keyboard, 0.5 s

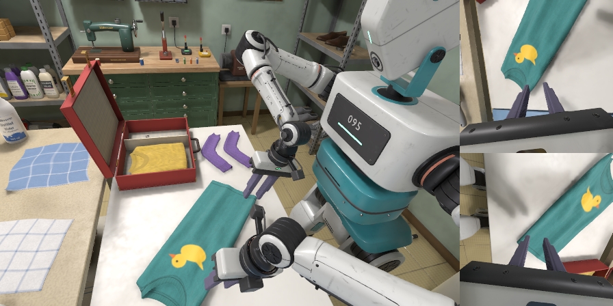R 115 583 515, -29 96 4, -94 -28 -21, 36. L 14 584 242, -37 92 13, 91 33 23, 37. Base. Camera 681, 4 63 78, 100 -7 0

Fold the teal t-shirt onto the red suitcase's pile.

R> a46 r2 s18 i2 q16 l5 z3 L> d6 r2 w34 i5 q15 l4
